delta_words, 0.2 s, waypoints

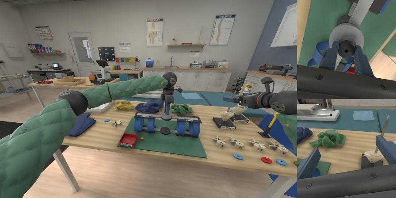R 498 222 521, -5 29 95, 98 -17 10, 110. L 124 343 583, 1 100 0, 6 0 -100, 30. Base. Camera 537, 0 41 91, 100 0 0

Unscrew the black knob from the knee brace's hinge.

R right 0 tipaway 0 L right 1 ccw 26 close 4 B500500500
